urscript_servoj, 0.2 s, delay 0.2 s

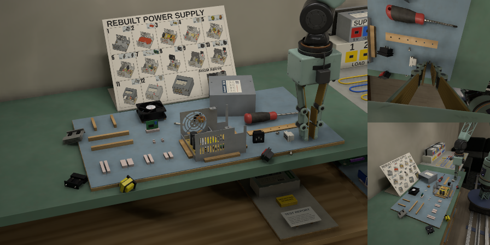R joints -31 37 116 0 28 55, 617 351 35, 0 0 -100, -41 -91 0, 16. Torso joints 67. Base. Camera -223 1558 816, 67 -59 -46, -67 -74 -3
servoj([-0.5392, 0.6407, 2.0160, -0.0019, 0.4847, 0.9655])
rq_move(232)
set_torso([0.067])
set_base([0.000, 0.000, 0.0000])

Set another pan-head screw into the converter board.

servoj([-0.5394, 0.6418, 2.0168, -0.0025, 0.4822, 0.9661])
rq_move(247)
set_base([0.000, 0.000, -0.0001])
